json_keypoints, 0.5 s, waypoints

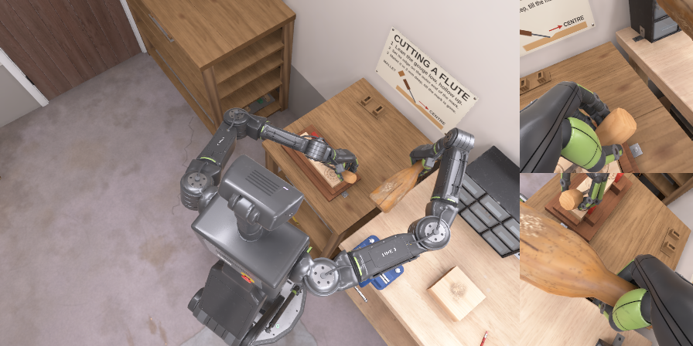R 572 -311 1087, -16 -37 -92, 24 89 -40, 0, tips 15 46 121, 22 49 125, 4 42 123, -12 47 122, -27 47 109. L 477 -103 983, -12 -35 -93, -94 35 -2, 32, tips 15 -20 124, 20 -68 125, 4 -66 125, -13 -62 122, -27 -63 109. Base. Camera -173 -203 2278, 33 26 -91, 59 -81 -2
{"right": {"points": [592.3, -267.7, 1196.5, 570.1, -320.3, 1090.5, 574.9, -302.6, 1082.6], "thumb": [14.6, 46.3, 120.5], "index": [21.6, 48.8, 125.1], "middle": [4.2, 42.4, 123.0], "ring": [-12.2, 47.0, 121.9], "little": [-27.0, 47.3, 108.6]}, "left": {"points": [490.9, -60.3, 1094.3, 452.5, -93.6, 982.5, 501.3, -111.8, 983.3], "thumb": [14.7, -19.9, 124.3], "index": [19.9, -67.6, 125.2], "middle": [4.2, -66.5, 125.4], "ring": [-12.5, -62.5, 121.5], "little": [-27.1, -63.1, 109.4]}, "base": [0.0, 0.0, 0.000]}

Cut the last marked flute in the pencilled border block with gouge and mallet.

{"right": {"points": [592.7, -268.1, 1197.7, 568.6, -320.1, 1091.8, 573.3, -302.3, 1083.9], "thumb": [22.7, 82.0, 97.4], "index": [16.5, 14.7, 103.0], "middle": [5.9, 33.0, 116.8], "little": [-27.0, 48.1, 108.8]}, "left": {"points": [497.4, -60.3, 1098.9, 457.1, -94.6, 989.6, 491.2, -109.9, 988.2], "thumb": [18.2, -58.9, 110.3], "index": [20.1, -45.3, 117.4], "middle": [4.6, -58.4, 122.4], "ring": [-12.4, -58.6, 119.8]}, "base": [0.2, 0.1, 0.000]}
